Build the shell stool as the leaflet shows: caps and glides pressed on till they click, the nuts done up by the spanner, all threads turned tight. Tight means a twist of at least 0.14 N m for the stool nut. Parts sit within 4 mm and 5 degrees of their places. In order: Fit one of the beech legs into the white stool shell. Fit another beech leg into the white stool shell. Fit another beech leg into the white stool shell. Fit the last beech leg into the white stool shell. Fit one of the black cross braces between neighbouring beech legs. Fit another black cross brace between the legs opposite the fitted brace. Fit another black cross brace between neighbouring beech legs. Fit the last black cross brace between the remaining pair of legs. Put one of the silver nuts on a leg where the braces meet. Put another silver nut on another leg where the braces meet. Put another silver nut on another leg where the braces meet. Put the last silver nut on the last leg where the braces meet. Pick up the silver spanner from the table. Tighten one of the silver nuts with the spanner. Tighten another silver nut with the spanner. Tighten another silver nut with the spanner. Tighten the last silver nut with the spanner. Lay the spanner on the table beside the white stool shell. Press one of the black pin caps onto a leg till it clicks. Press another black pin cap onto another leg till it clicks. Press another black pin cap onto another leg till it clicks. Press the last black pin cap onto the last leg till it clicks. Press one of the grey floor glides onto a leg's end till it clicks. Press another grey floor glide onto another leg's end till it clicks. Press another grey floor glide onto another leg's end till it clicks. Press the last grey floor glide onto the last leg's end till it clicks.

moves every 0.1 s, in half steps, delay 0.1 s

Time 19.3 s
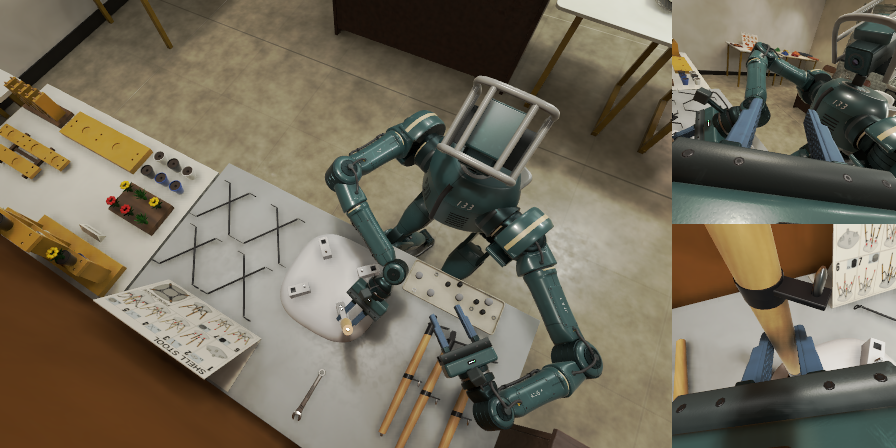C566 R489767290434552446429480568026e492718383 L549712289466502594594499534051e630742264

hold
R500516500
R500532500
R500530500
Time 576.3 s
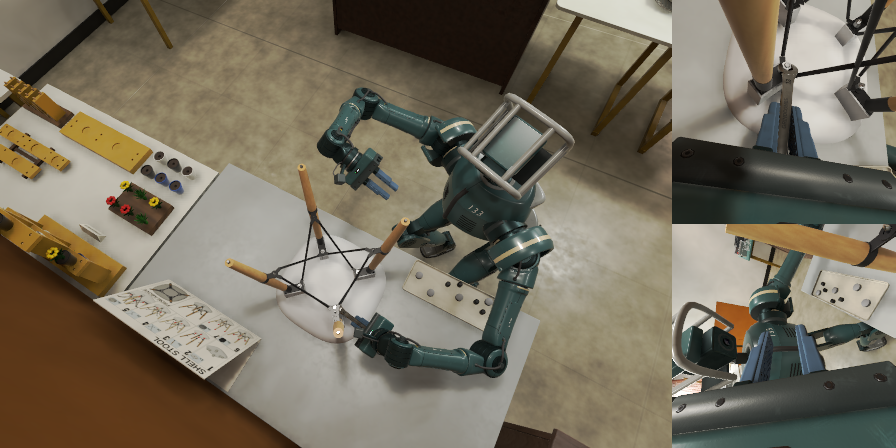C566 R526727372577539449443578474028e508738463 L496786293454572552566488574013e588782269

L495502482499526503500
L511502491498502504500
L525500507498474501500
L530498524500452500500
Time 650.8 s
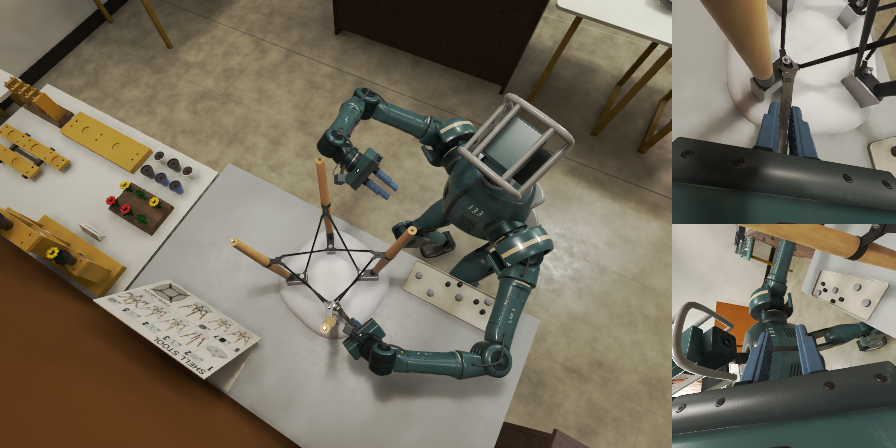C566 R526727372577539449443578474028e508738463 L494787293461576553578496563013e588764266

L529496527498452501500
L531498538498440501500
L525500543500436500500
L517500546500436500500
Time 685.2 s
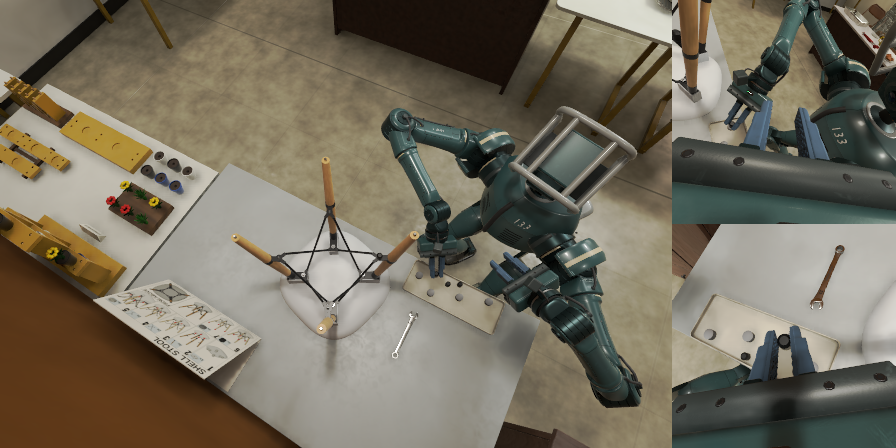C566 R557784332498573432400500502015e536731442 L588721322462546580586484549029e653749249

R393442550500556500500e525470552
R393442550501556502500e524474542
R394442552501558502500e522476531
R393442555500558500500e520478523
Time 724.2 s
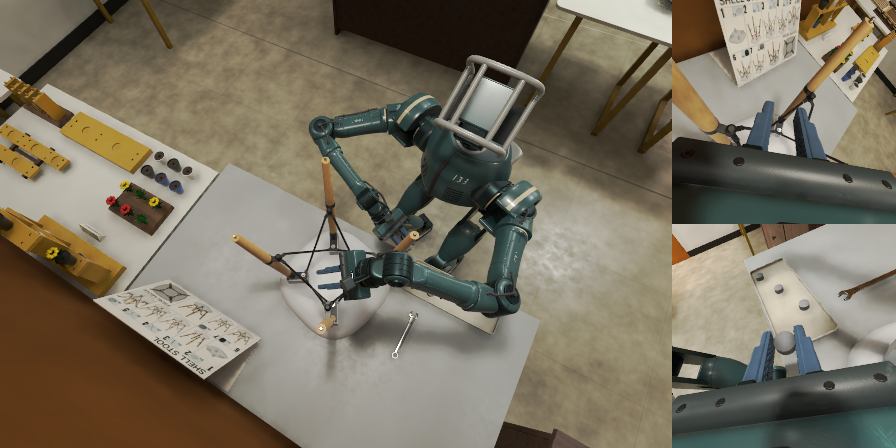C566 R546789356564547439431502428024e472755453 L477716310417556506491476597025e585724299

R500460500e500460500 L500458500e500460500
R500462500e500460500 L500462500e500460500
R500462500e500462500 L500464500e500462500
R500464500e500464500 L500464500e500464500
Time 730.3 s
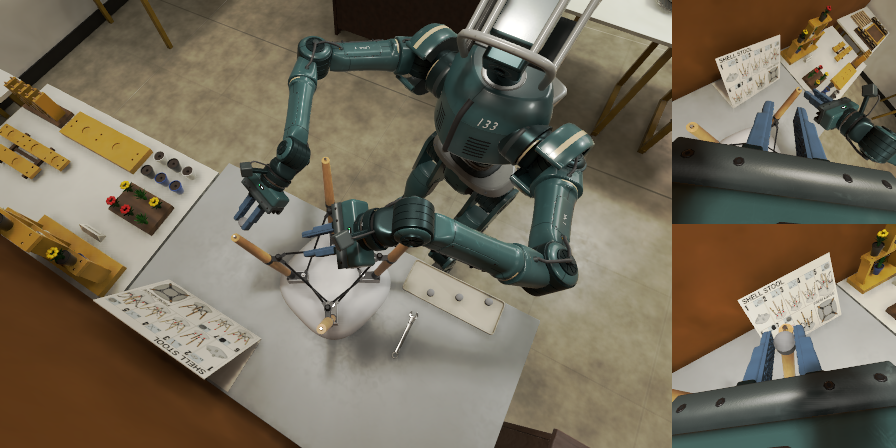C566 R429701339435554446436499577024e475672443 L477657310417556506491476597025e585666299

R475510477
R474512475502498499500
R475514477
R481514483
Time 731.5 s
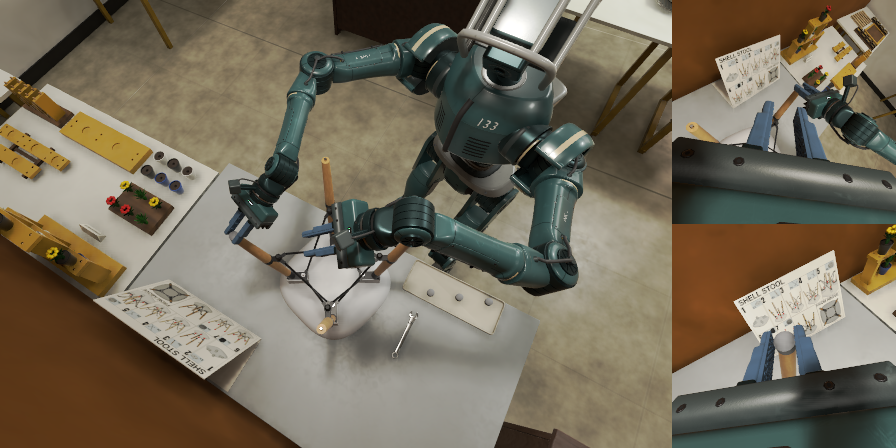C566 R423708333436554446435499576024e476677435 L477657310417556506491476597025e585666299

hold
R500512500
R500518500
R500520500
R500522500
hold
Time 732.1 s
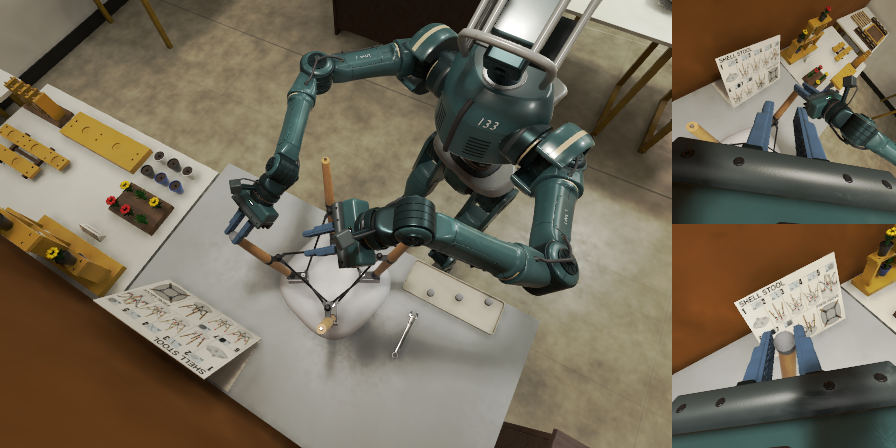C566 R423708333435553446435499576024e476677436 L477657310417555506491476597025e585666299

hold
R499526498
R499528498
R499530498
R499532498
hold
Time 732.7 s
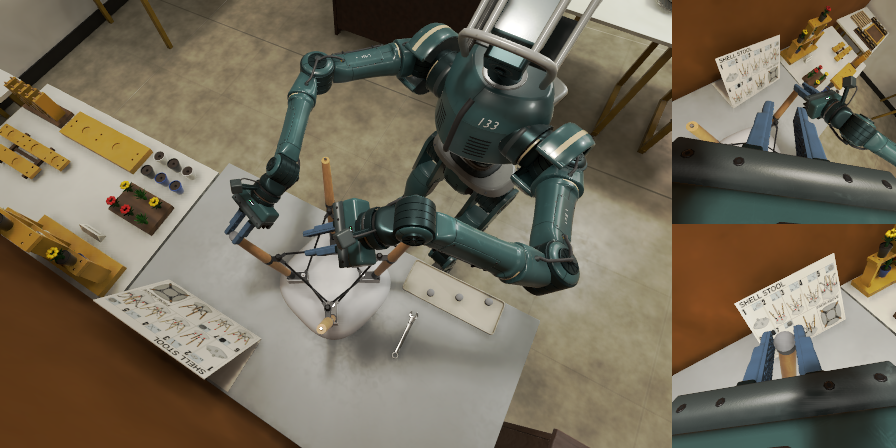C566 R423708333435553445435499576024e476677436 L477657310417555506491476597025e585666299

hold
R500516500503500498500
R500504500500500500500
R500498500
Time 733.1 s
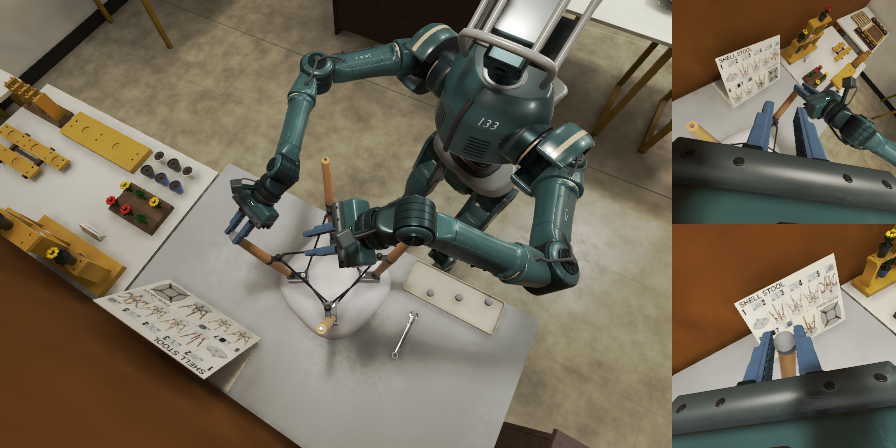C566 R423708333435553446435499576024e476677436 L477657310417556506491476597025e585666299

R500492500
hold
hold
hold
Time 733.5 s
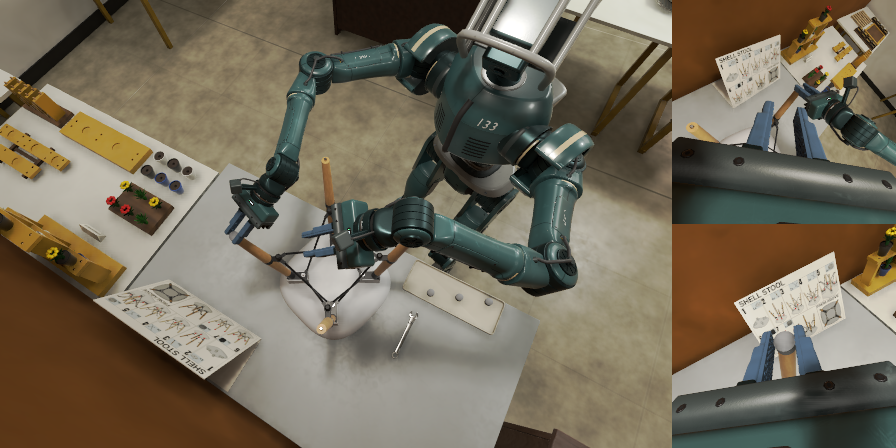C566 R423708333435554446435499576024e476677436 L477657310417556506491476597025e585666299

R500494500500500500510
R500498500500500500509
hold
R501508502
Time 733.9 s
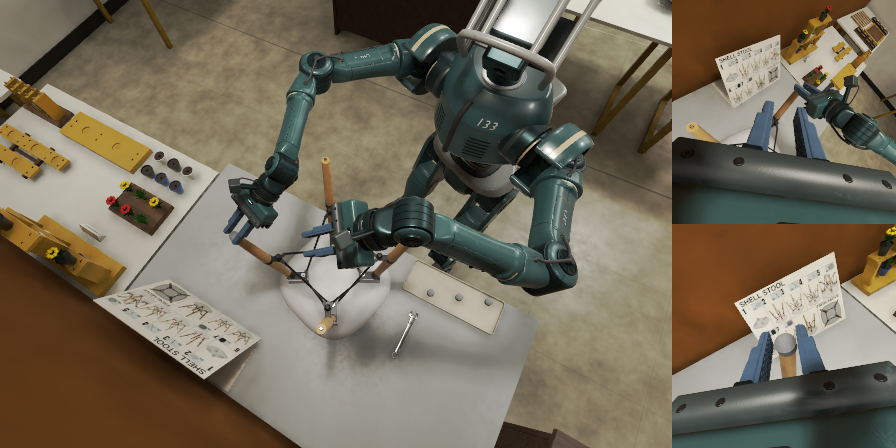C566 R423707333435554446435499576033e476677436 L477657310417556506491476597025e585666299

hold
hold
hold
hold
R500502500
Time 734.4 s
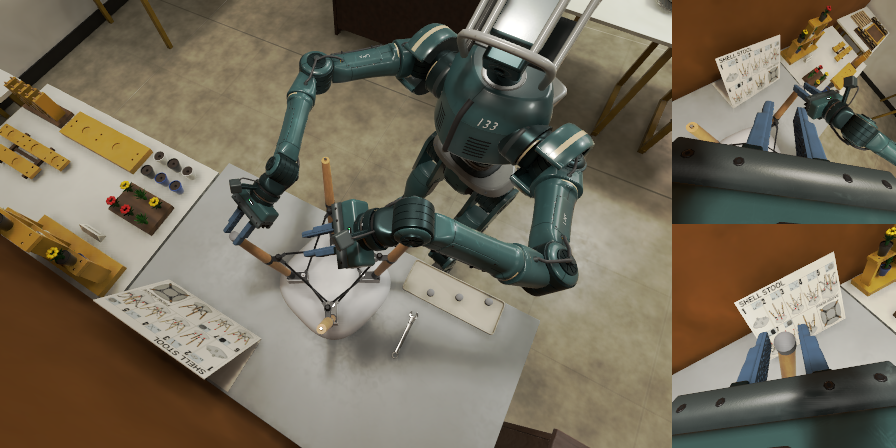C566 R423708333435554446435499576033e476677436 L477657310417556506491476597025e585666299

hold
R500502500
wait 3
R504484502 L510526501496506498513
R509466504499500503500 L522556501493514495500
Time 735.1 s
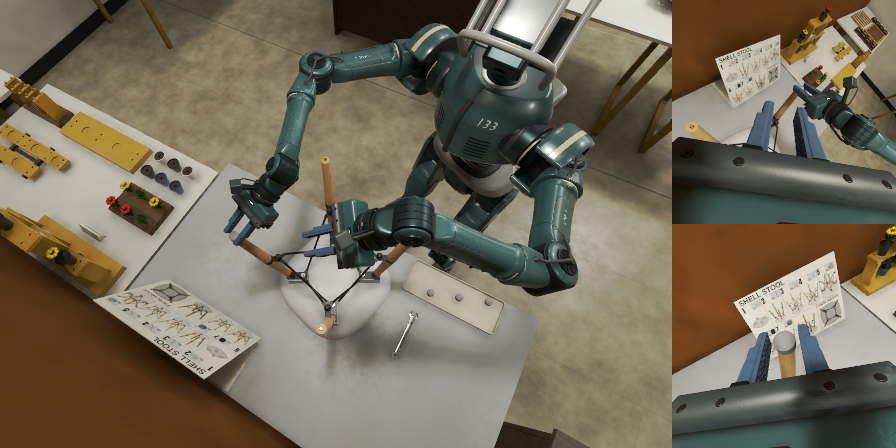C566 R423707334435554446435499576033e476677436 L478659310418556506492478597030e586667298

R514460508 L533584502491520492500
R514468508 L541600504488526491500
R507482508 L544610505488528491500
L546612504488528491500
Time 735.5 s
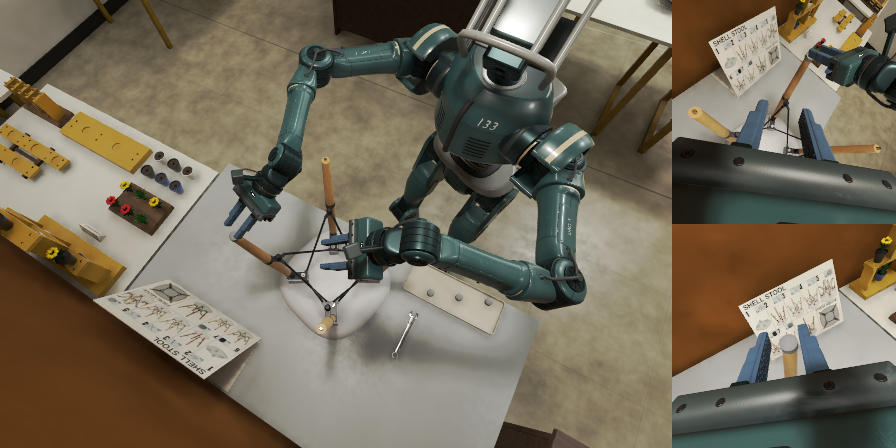C566 R426700335435553446435499576033e475674439 L486680310423562515509487599038e595678292

L549612504488528491500
L551610508488528491500
L553612509490528490500
L554610506490528490500
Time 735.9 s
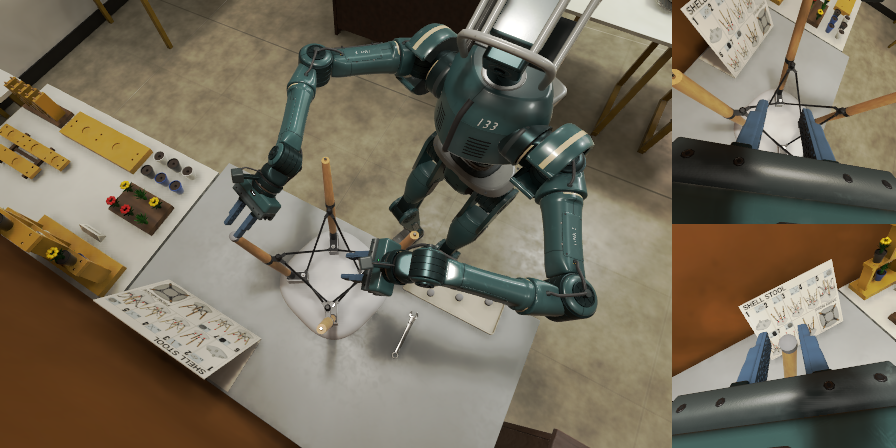C566 R425700335435553446435499576033e475674439 L497705312432569524529495596038e605689289

L555608508491530492500e542532497
L558608508491530492500
L561606509489528493500
R500500500 L562606511492528493500
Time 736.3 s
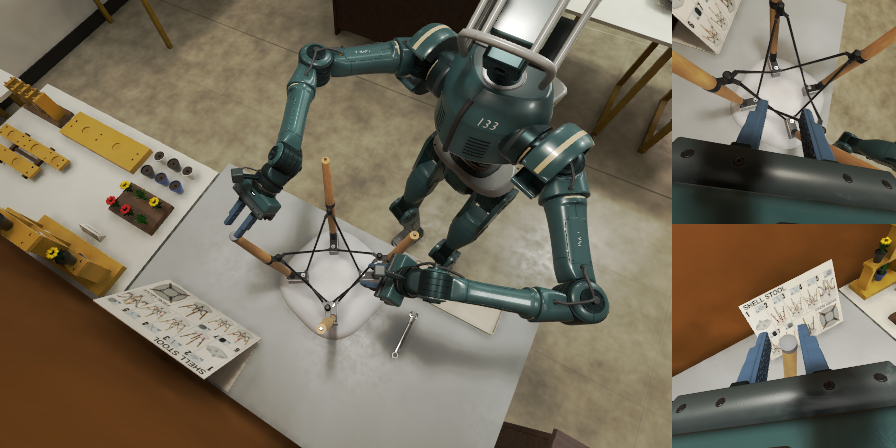C566 R425700335435553446435499576033e475673439 L509729313442575532549500587038e615697289

L562604511492528493500
L562604511492530493500
L565602513493530492500
L567600512494528494500
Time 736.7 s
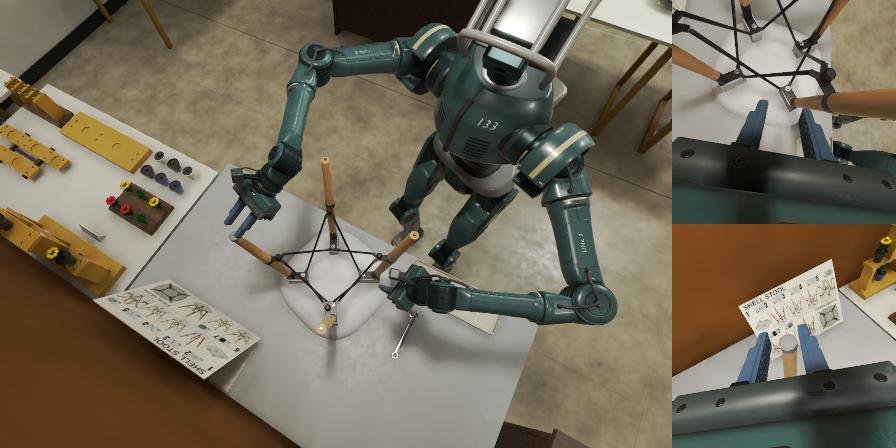C566 R425700335435553446435499576033e475673439 L523752316454580538567502574038e623703290

L568600514494530494500
L570598513495530496500
L571598515495530496500e520516507
L572598514495530496500
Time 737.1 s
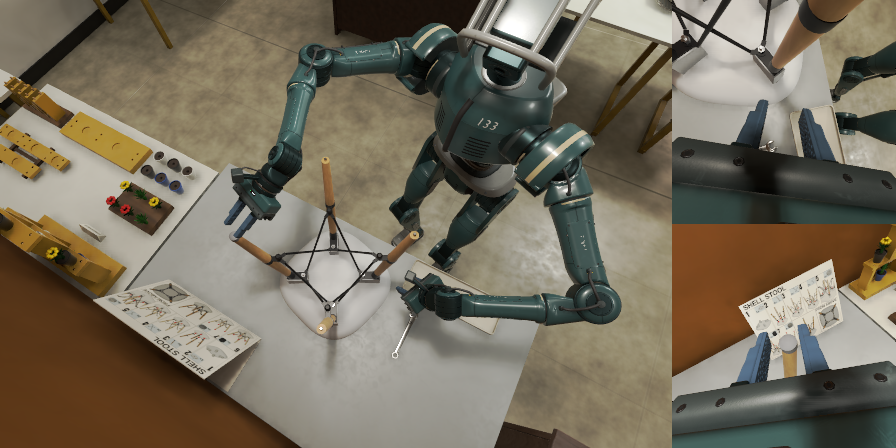C566 R425700335435553446435499576033e475673439 L538774319467583544582502557038e628708292

L572594514495528496500
L575594514495528496500
L572588514495528496500
L568582514498528497500
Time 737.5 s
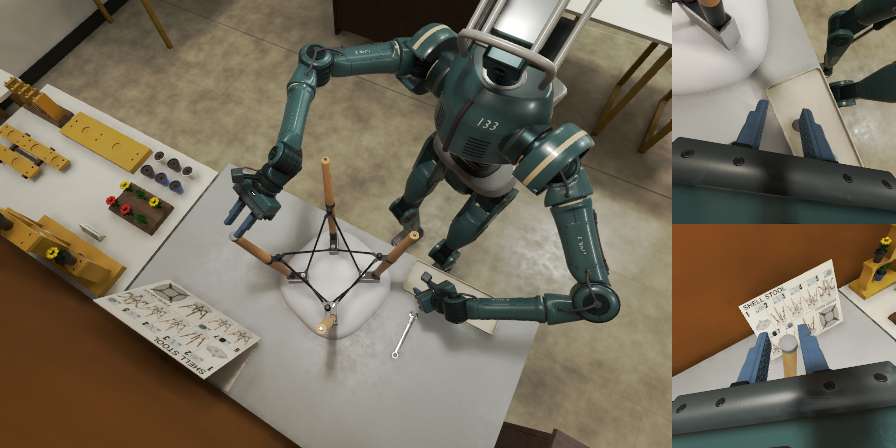C566 R425700335435553446435499576033e475673439 L554795321479586547592501538038e632713294

L554566510498522497500
L542550508498516497500
L523526503
L507508500500502500500
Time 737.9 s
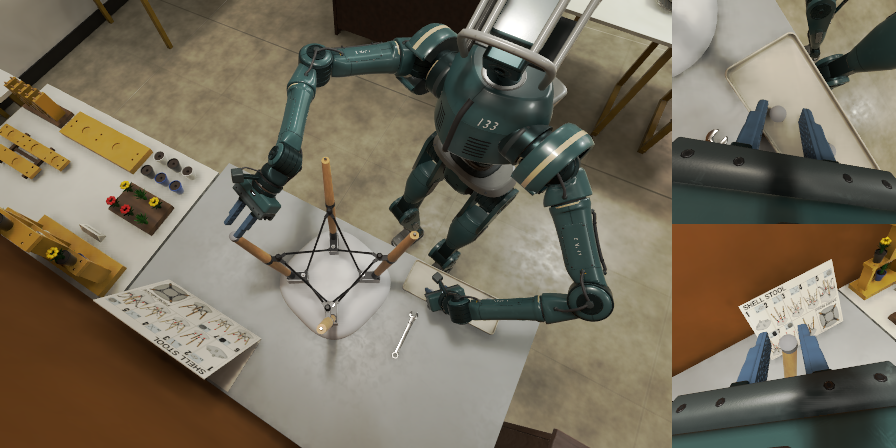C566 R425700335435553446435499576033e475673439 L564806323487587548596500526038e632716295

hold
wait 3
R500498500
hold
hold
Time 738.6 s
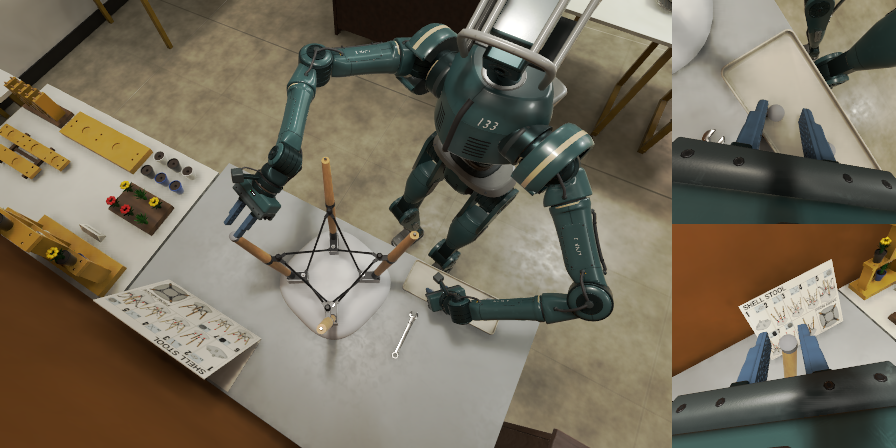C566 R425700335435553446435499576033e475673439 L564806323487587548596500526038e632716295

hold
L497512499
L495526499
L491540501
L492544502
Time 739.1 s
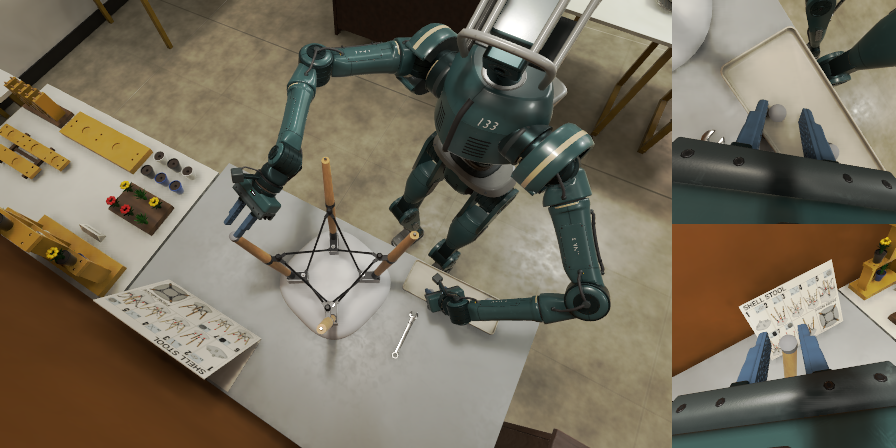C566 R425700335435553446435499576033e476673439 L563810323487587548596500526038e630719296

L495536503
L498524504
L499512503
hold
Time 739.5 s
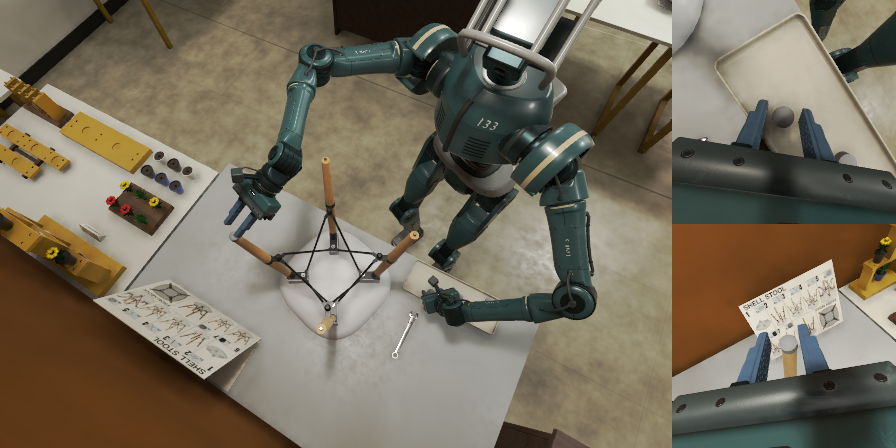C566 R425700335435553446435499576033e476673439 L562817323487586548596500526038e627723298

hold
L500498500500500500462
hold
hold
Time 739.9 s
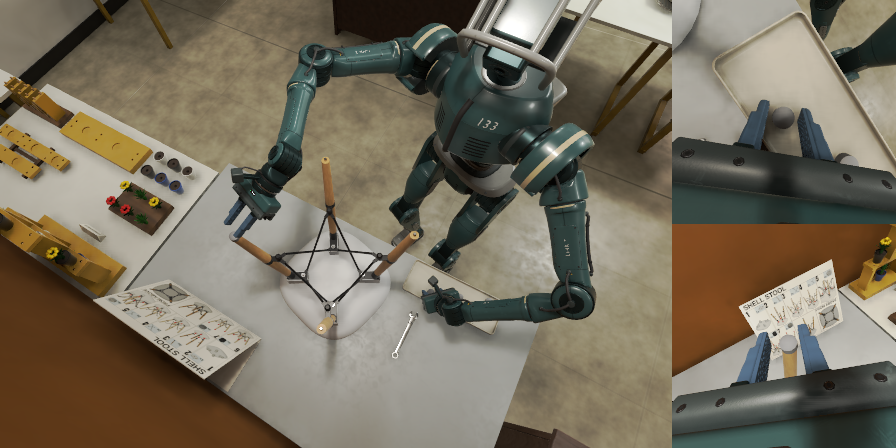C566 R425700335435553446435499576033e476673439 L562817324487587548596500526027e627723298

hold
hold
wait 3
L500472500
L499440498e516462484
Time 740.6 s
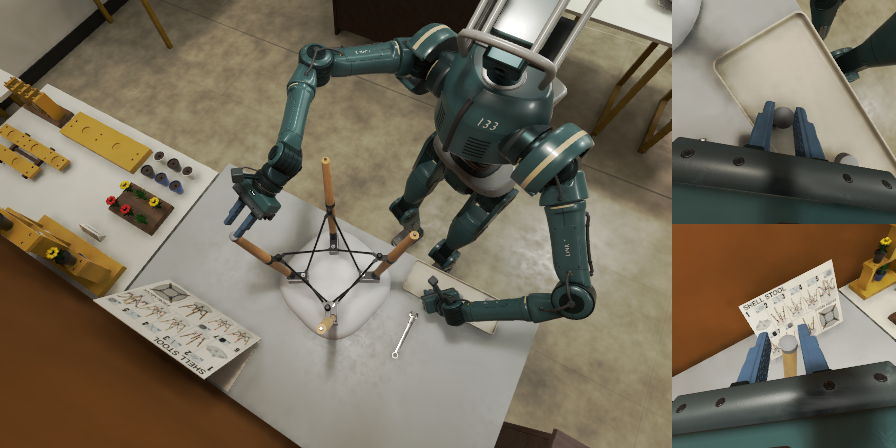C566 R425700335435553446435499576033e476673439 L562816324487587548596500526023e628721297

Re502492499 L493412495500498500500
L484394496501496497500
L475386496501494497500
L469384495501492497500
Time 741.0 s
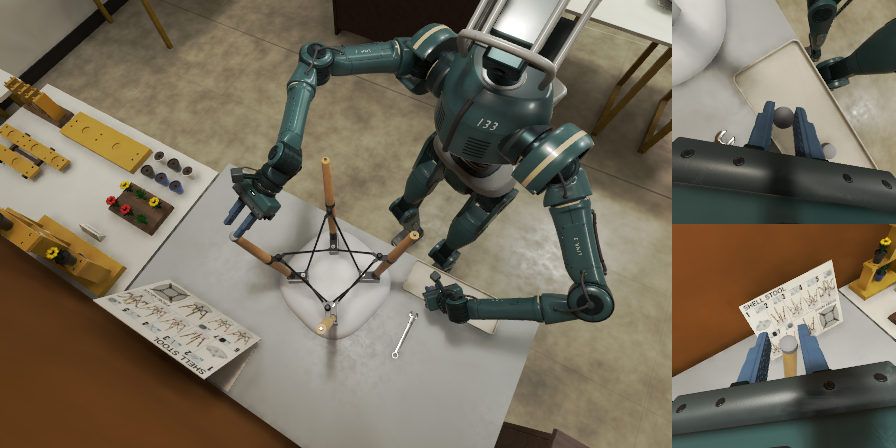C566 R425700335435553446435499576033e476672439 L559796323486587548596499529023e632711293

L469384495501492497500
L470382496502492499500
L471382498502492499500
L471382498500492500500
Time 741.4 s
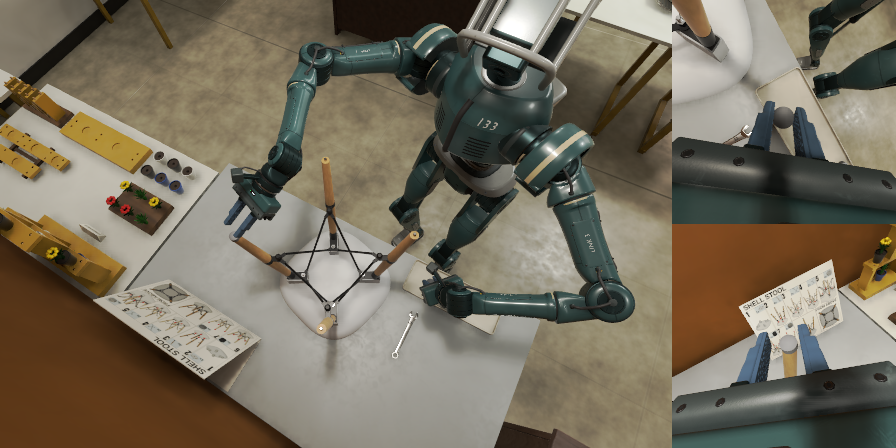C566 R425700335435553446435499576033e476672439 L553770322484587547594498535023e634703292

L472382500499492498500
L472382500499490498500
L473382502500490500500e482466492
L476382502498492501500e482464492
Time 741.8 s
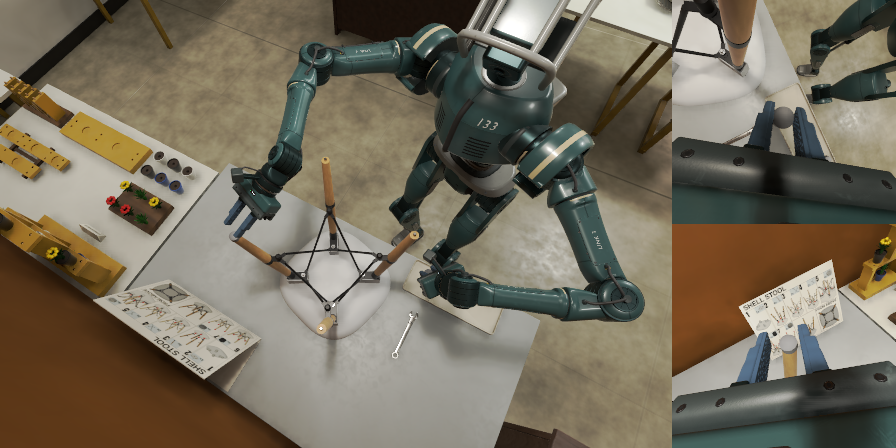C566 R425700335435553446435499576033e476672439 L547743322481587545591498542023e631696290

L477380504498492501500e477464492
L477384508499492503500
L476390514501494502500
L476400523501494502500
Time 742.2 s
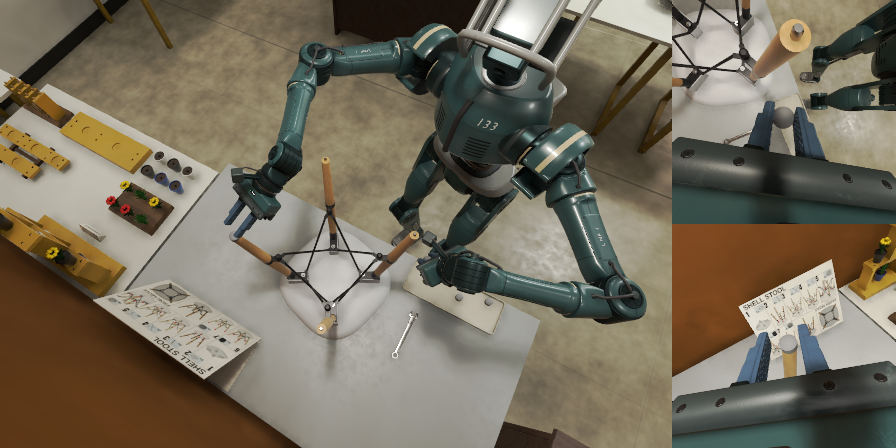C566 R425700335435553446435499576033e476672439 L542717324477588543588500547023e625689289

L477424529501496502500
L481446532503496501500
L489474520503498501500
L497492506
